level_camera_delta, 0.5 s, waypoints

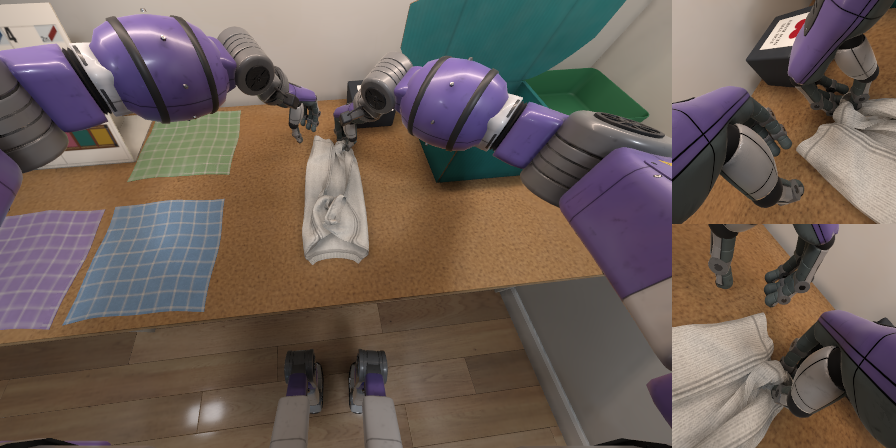R 28 425 459, 3 100 -6, -49 6 87, 1, tips 16 42 122, 21 59 125, 4 56 124, -13 54 122. L -76 390 470, -1 100 -1, -53 -1 -85, 36, tips 15 -22 124, 21 -72 125, 4 -73 125, -13 -73 121. Base. Head 0 62. Camera 442, 0 88 47, 100 0 0

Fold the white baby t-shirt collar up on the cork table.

R508498499500500500499t501507498i499492497m499499499r500501500 L525516505495499503499t500500500i500501500m500501500r500501500 B500500500
